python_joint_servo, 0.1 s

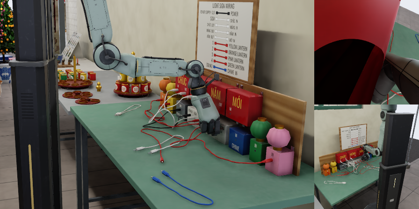R joints -9 4 83 -11 -74 86, 553 66 41, 7 45 -89, 33 -85 -41, 9, tips 22 36 128, 23 77 130, 8 52 86, -13 49 77. Torso joints 834. Base. Camera 314 -1598 546, 1 97 -23, 100 -1 2
arm.servo_j([-0.153, 0.066, 1.456, -0.197, -1.294, 1.501])
arm.gripper.move(0.009)
arm.move_thumb(0.022, 0.036, 0.128)
arm.move_index(0.023, 0.077, 0.130)
arm.move_middle(0.008, 0.052, 0.086)
arm.move_ring(-0.013, 0.049, 0.077)
torso.move(0.834)
base.move(0.000, 0.000, 0.000)

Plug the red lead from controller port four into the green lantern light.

arm.servo_j([-0.146, 0.000, 1.590, -0.217, -1.364, 1.542])
arm.move_thumb(0.022, 0.036, 0.129)
arm.move_index(0.023, 0.076, 0.130)
arm.move_middle(0.008, 0.052, 0.089)
arm.move_ring(-0.013, 0.049, 0.078)
